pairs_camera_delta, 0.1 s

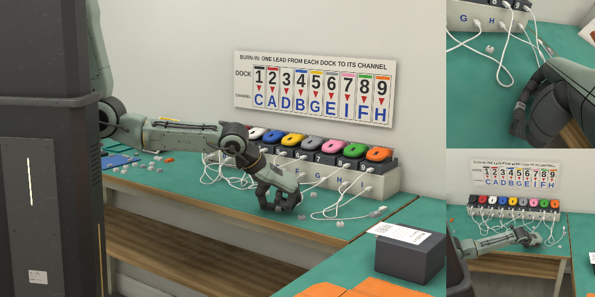R 153 172 1593, 1 88 47, 100 0 -3, 5, tips 23 38 129, 24 69 131, 8 54 76, -13 51 67. Base. Camera 552, 0 -97 -24

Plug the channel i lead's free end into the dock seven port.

position x=+0 y=+0 z=+0 rotation rx=+0.0 ry=+0.1 rz=+0.0 grip=-5 thumb thumb_x=+0 thumb_y=+3 thumb_z=-1 index index_x=+0 index_y=-2 index_z=-1 middle middle_x=+0 middle_y=-1 middle_z=+1 ring ring_x=+0 ring_y=+0 ring_z=+0
